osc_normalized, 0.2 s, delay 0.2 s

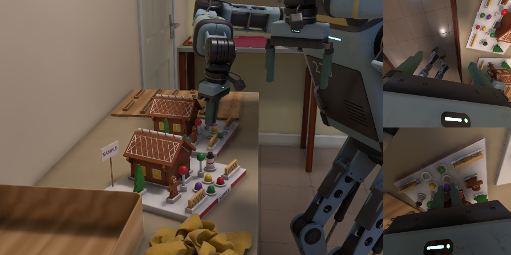R 470 -66 73, 8 -11 -99, 75 66 -1, 16. L 401 271 265, 0 0 -100, 64 -77 0, 110. Base. Camera 920 1105 501, -30 -89 -34, -95 32 -1

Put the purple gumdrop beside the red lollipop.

[0.004, 0.000, -0.022, 0.000, 0.000, 0.000, 0.74, 0.000, 0.000, 0.000, 0.000, 0.000, 0.000, -1.00, 0.000, 0.000, 0.000]
